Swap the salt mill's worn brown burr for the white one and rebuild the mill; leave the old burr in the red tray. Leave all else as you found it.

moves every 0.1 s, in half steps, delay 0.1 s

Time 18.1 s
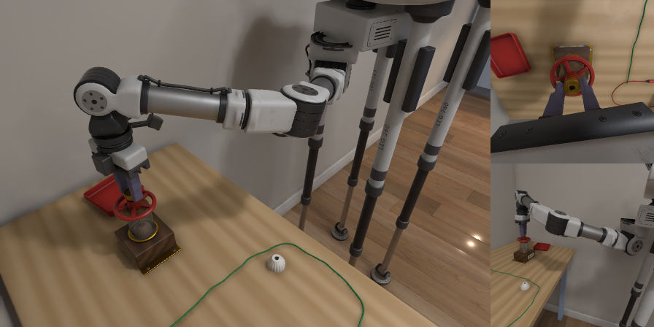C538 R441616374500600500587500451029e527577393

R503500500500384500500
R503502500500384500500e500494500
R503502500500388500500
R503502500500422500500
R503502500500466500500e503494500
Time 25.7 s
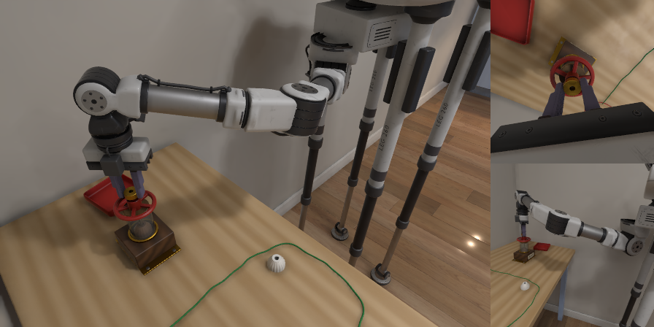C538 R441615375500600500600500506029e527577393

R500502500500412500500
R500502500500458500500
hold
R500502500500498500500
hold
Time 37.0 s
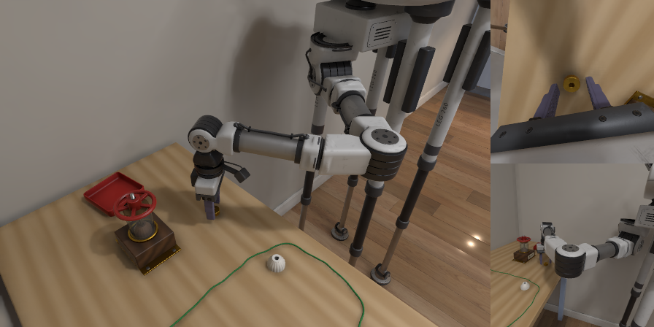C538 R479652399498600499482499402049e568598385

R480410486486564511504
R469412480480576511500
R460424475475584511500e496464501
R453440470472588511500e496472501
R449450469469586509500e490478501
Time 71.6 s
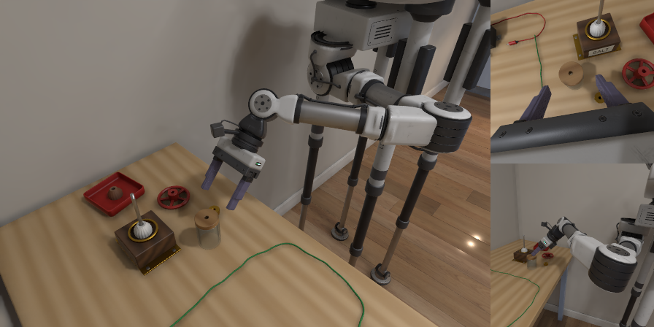C538 R484629384452576456432499573081e600588393

hold
hold
hold
R489520489
R477538477
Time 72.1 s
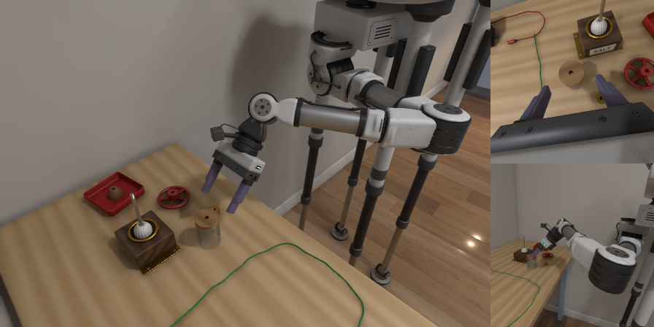C538 R483630383452576456432500573081e600589393

R470550473
R473548476
R479540482
R486528486
R492514492
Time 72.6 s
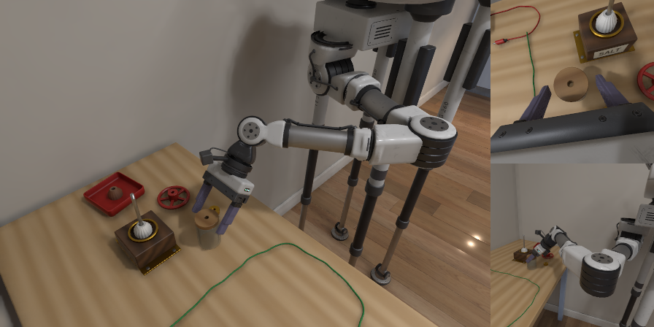C538 R477642377453576456432500573081e595595390

hold
R500500500
R500500500500500500470
hold
hold
hold
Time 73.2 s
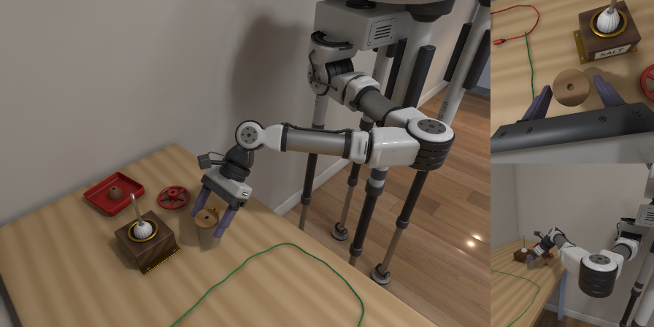C538 R476643376453576456432500573068e594597390

hold
hold
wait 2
R500476500
R497448500
R487420496e483444497
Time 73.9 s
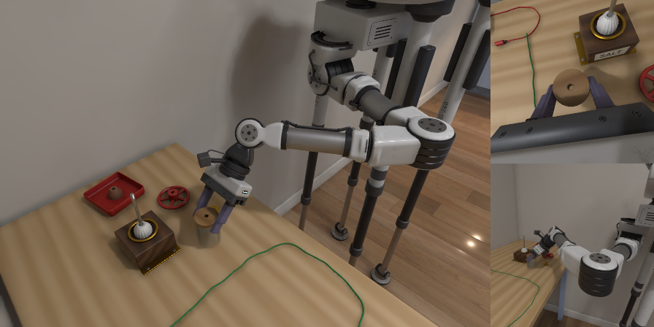C538 R476640376453576456432500573055e594596390

R473406490500502500500
R455402483500504500500
R439406479500506500500
R432410475500506500500
R432412475500506500500
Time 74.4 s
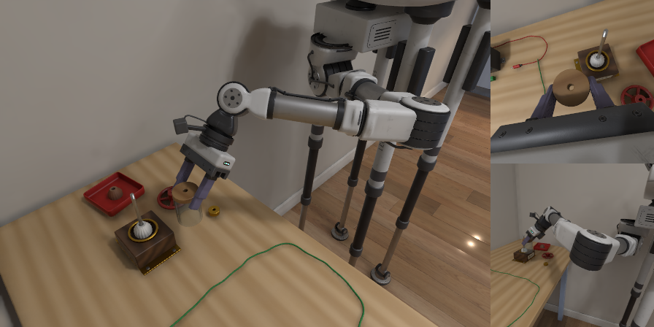C538 R466616372452577458434500575055e585582388

R434412476499506501500
R434418479499506501500e434458499
R436434490499506501500
R439452504499508501500
R442478521500510500500
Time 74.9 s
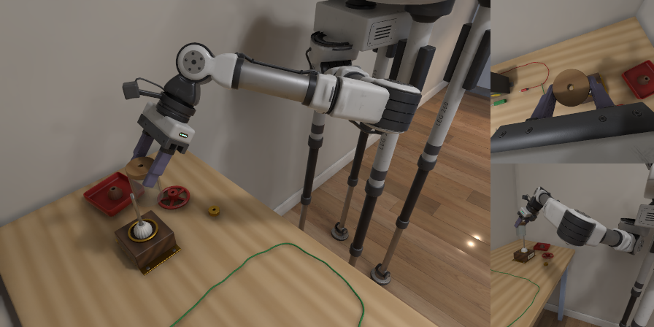C538 R449596368449577461438500579055e568572387

R448496530500512500500
R465524527500510500500
R483546514e493518496
R494570506e504528493
R499580501e508536492
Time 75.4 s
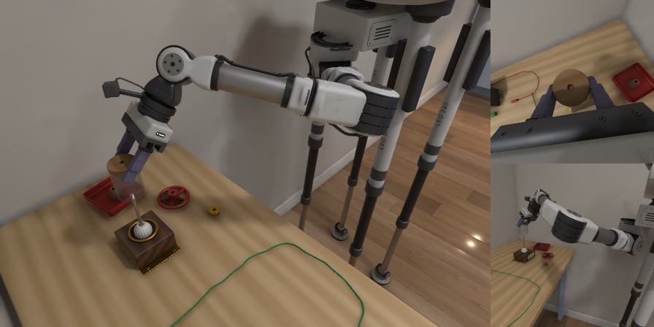C538 R439601373447577464444500583055e559573387

R500572500e507534493
R500552500
R501526501
hold
hold
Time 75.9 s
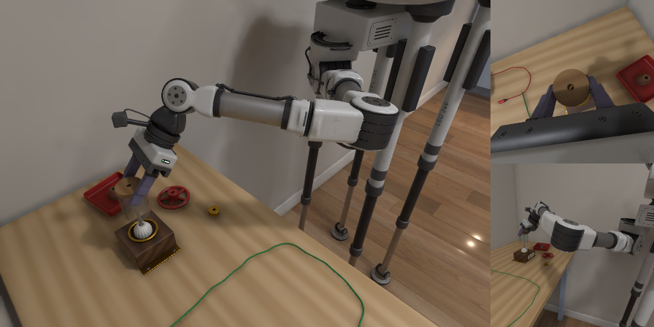C538 R439615373447577464444500583055e560580385

hold
R501506499
R501514499
R500520500
R500518500
R500510500
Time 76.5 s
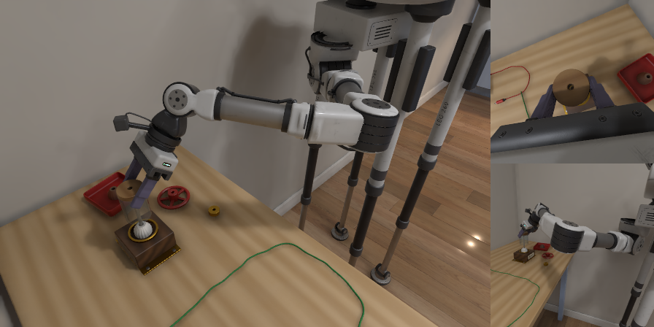C538 R439617373447577464444500583055e560582385

hold
hold
R500520500
R500540500
R500550500
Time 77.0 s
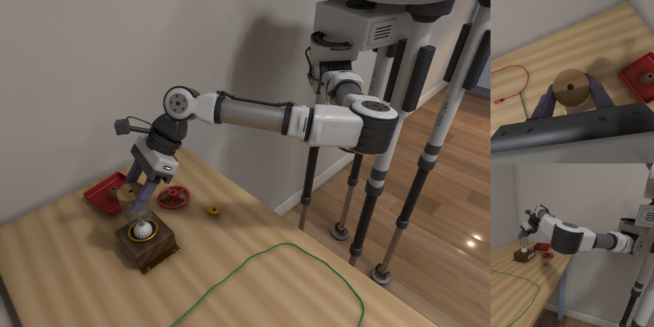C538 R439620373447577464444500583055e560583385

R500544500
R500534500
R500524500
R500512500
hold
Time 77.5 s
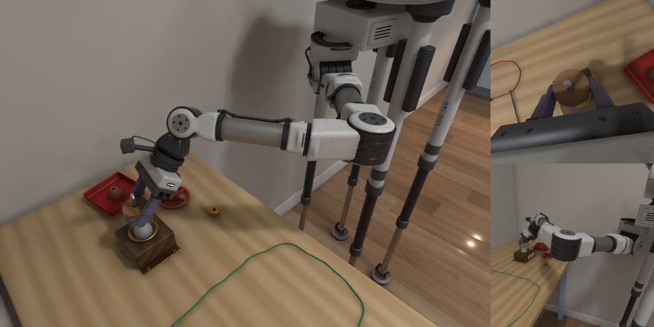C538 R439630373447577464444500583055e560589384

hold
R500502500500500500521
hold
hold
hold
hold
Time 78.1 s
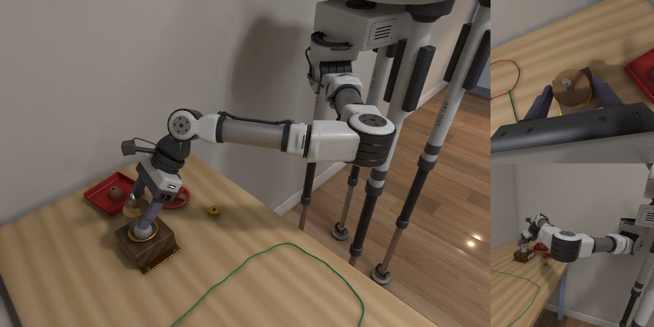C538 R439631373446577464444500583076e561589384

hold
R506490506e508488500
R517474511e516478501
R530452521e525470503
R540438528e535468504
R542434540500504500476e535460507
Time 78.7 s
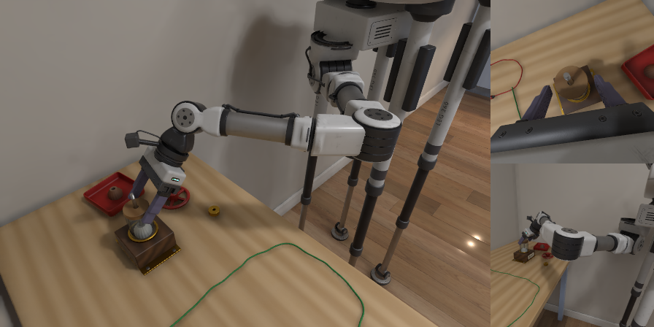C538 R442626376446577464444500583076e563586385

R540448557500506500500e533468507
R530468575500510500500
R521494589500512500500
R517520590499514499500
R514546585500514500500
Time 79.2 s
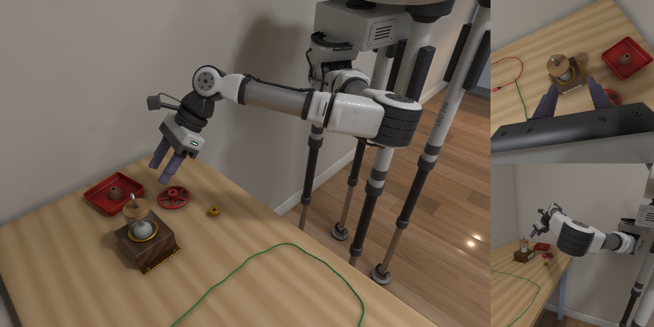C538 R451615392444576468450500586052e571579386

R511566574501512499500
R510580566501510499500
R509580559500510500500e490534496
R506574551500508500500
R501560535500506500500
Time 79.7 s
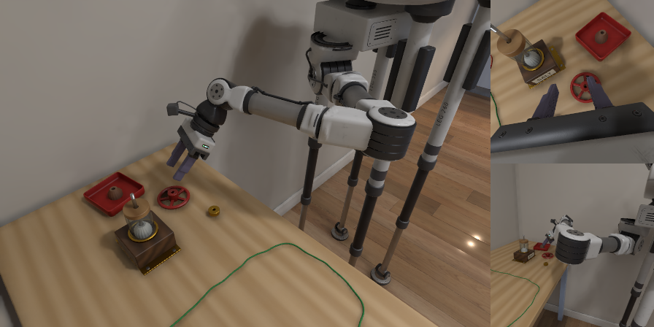C538 R454631411441576473459500591052e569587385

R494546517
R493530504
R494514500
hold
hold
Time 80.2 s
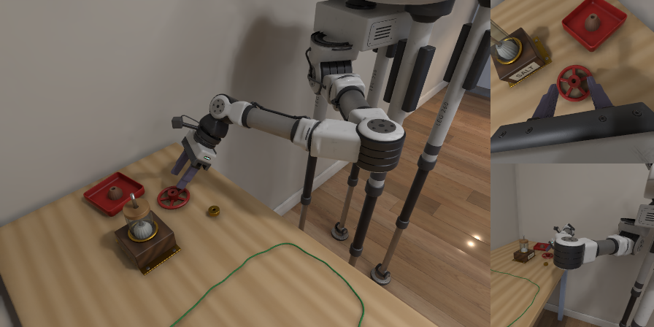C538 R453642415441576475461500592052e566592384

hold
R493514496
R484530493
R479538493
R480536492
R484530493
